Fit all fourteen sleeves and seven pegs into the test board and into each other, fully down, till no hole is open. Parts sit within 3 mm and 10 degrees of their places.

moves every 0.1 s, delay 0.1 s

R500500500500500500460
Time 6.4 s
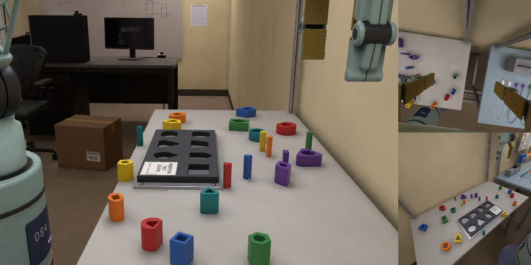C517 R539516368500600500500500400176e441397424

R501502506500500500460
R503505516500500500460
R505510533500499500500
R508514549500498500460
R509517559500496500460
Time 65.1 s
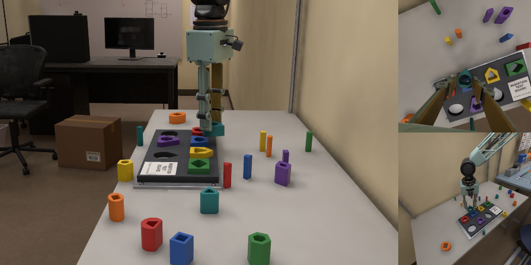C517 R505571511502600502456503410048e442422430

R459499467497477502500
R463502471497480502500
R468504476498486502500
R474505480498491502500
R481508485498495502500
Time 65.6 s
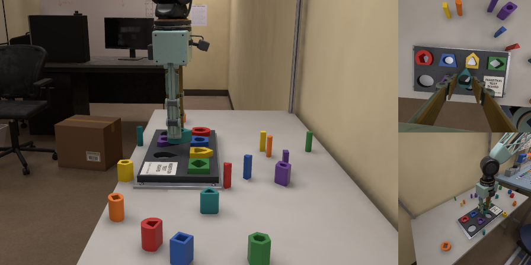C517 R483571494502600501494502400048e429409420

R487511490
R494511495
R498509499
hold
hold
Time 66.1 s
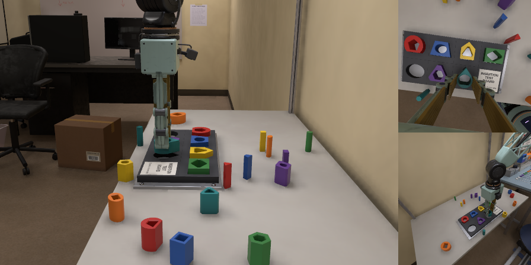C517 R476576489500600500499500400048e428409420

hold
hold
R500501500
hold
R500502501
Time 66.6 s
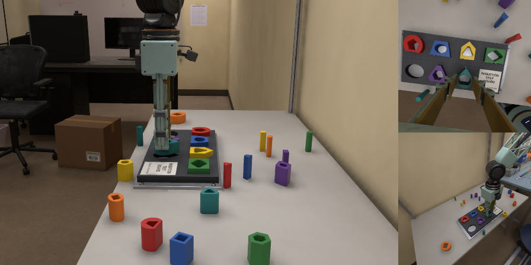C517 R476576489500600500498500400048e428409420

R499503501
R499505500
R500505500
R500505500
R500506500
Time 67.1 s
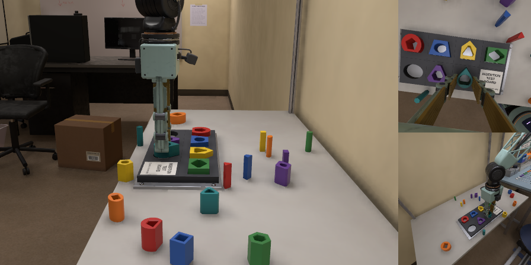C517 R476578489500600500498500400048e429410421

R500506500
R500506500
R500505500500500500500
R500505500
R500505500
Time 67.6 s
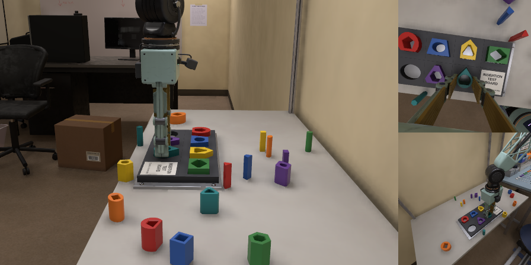C517 R476581489500600500499500400048e430411422

R500503500
hold
hold
R500501500500500500514
R500500500500500500508
hold
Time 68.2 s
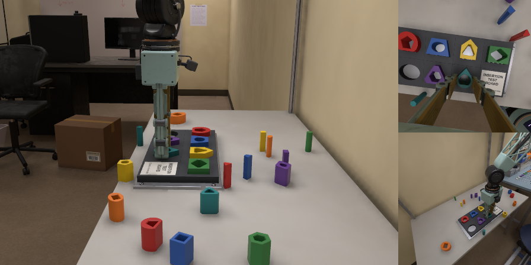C517 R476582489500600500499500400050e430411423

hold
R500499500
R500497500
R500489500
R500480501500500500512
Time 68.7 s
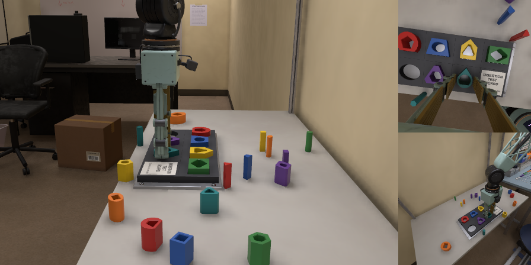C517 R476581489500600500499500400057e430411423

R500466506500498500500
R501459516500496500500
R501471535500492500500
R502492553499487500500
R503506563499484501500
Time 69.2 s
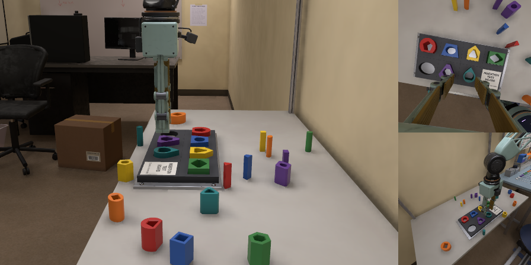C517 R476565496501600501505501400069e425407419

R502506564500483500500
R503507564501483500500
R502507564502483500500
R503508563503483500500
R502507564503483499500
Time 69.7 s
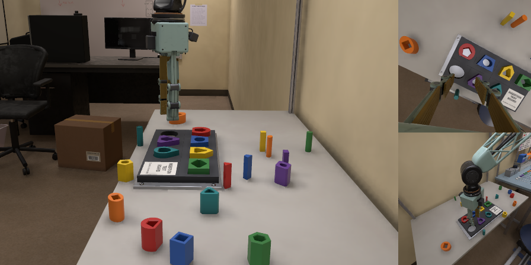C517 R478568530499600498535498406069e429424442

R502508564502483499500
R501508564502483499500
R503508564503483499500
R503508562503483500500
R502508557503486500500
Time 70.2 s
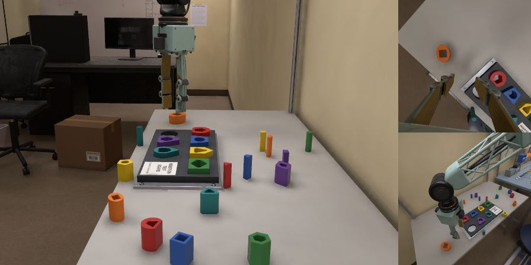C517 R479570563500600498563498422069e432448464

R502509550503490499500
R501509540503494499500
R502512530503496499500
R502514518
R501512508502500500500
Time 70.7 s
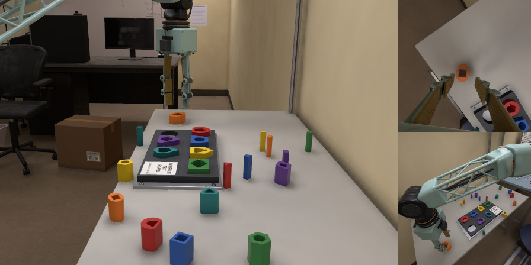C517 R480574587500600498575499434069e434475480

hold
R501503500
hold
hold
R500505501
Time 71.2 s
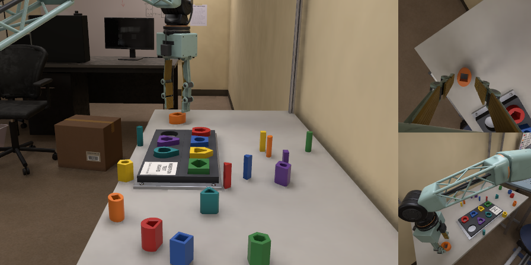C517 R480577588500600500575500434069e434477481

R500510501500501500500
R500514501
R501513500
R501509500
R500506500500500500471
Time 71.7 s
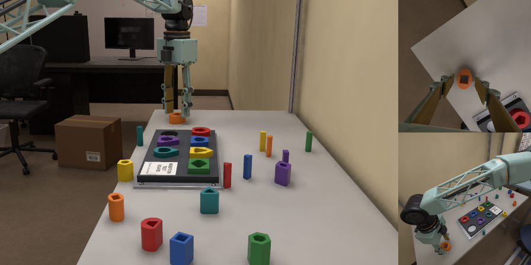C517 R480582589500600500575500433069e434479482

R500503500
hold
R500500500
hold
hold
